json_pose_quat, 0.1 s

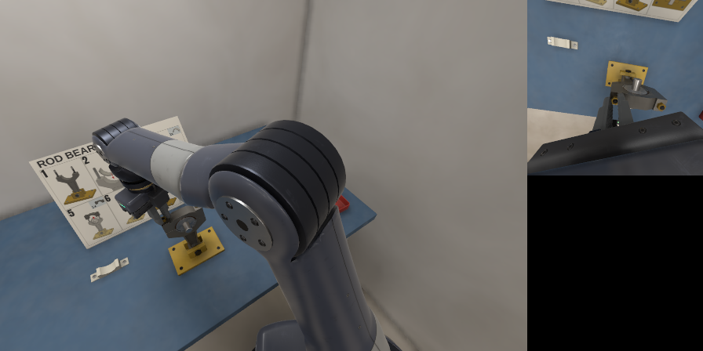R 339 420 218, 0 -1 -100, 88 -48 0, 12. Base. Head 2 45. Camera 21 159 692, 70 3 -71, 4 -100 0
{"arm": {"position": [0.339, 0.420, 0.218], "rotation": [0.002, 0.859, 0.512, -0.004], "gripper": 0.012}, "base": [0.000, 0.000, 0.000], "head": [0.041, 0.790]}

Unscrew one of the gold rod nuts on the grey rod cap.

{"arm": {"position": [0.339, 0.419, 0.219], "rotation": [0.003, 0.716, 0.698, -0.004], "gripper": 0.009}}
